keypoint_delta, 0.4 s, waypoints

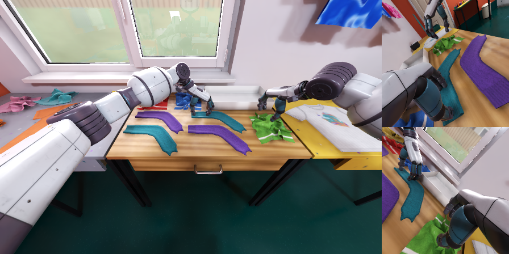R 369 357 503, 6 99 14, -25 -12 96, 61, tips 21 18 153, 30 99 155, 6 98 154. L 59 442 622, 0 100 0, -100 0 0, 60, tips 21 -18 153, 29 -98 155, 5 -98 155. Base. Head 0 42. Camera 1223, 0 67 74, 100 0 0

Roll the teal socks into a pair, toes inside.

R446495521501496485477508477t500500500 L500504500494500500503501501t500501500i501500499m500500500 B500500500
